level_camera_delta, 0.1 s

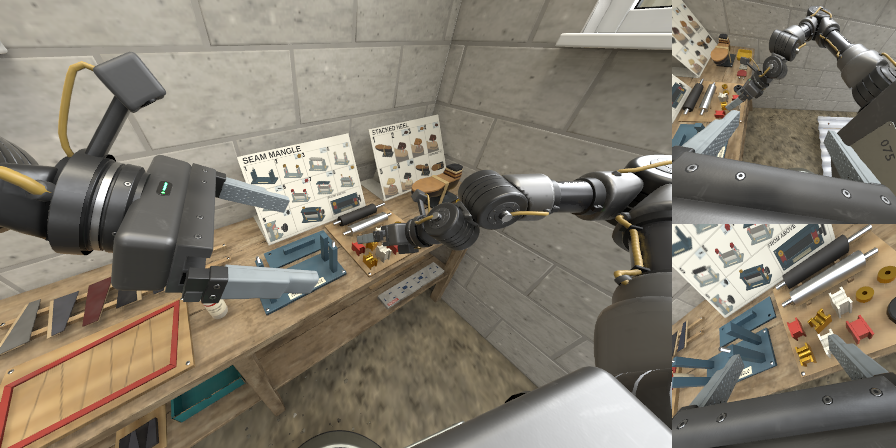R 117 420 437, -49 68 55, 87 30 40, 110. L -51 160 171, 80 51 32, 35 3 -93, 110. Base. Head -17 40. Camera 1378, 0 65 76, 100 0 0

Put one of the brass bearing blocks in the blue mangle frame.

R490506504508492484500 L500500500 B500500500 E499501
